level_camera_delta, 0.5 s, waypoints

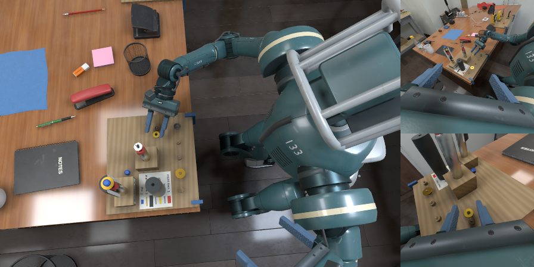R -143 918 307, -27 57 -77, -95 0 33, 41. L 128 575 -23, -61 51 60, 79 36 50, 110. Base. Camera 952, 1 95 31, 100 -1 0

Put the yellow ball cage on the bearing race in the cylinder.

R502519500500500500500 B500500500
